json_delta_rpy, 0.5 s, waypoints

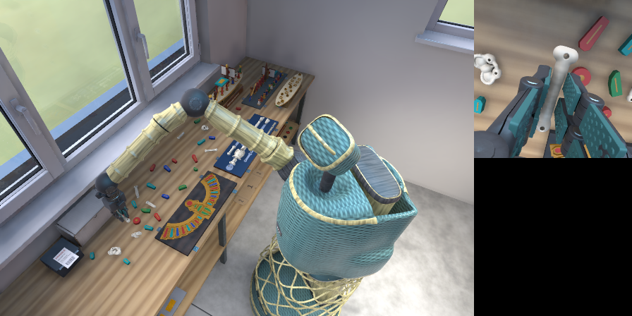R 867 -260 124, 1 0 -100, -72 -70 -1, 17. Base. Camera 533 612 1348, -16 -66 -73, -98 22 1

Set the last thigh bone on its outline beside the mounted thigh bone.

{"arm": {"position": {"x": -186.0, "y": -22.6, "z": -44.8}, "rotation": {"roll": 0.2, "pitch": 0.4, "yaw": -25.8}, "grip": 0.12}}
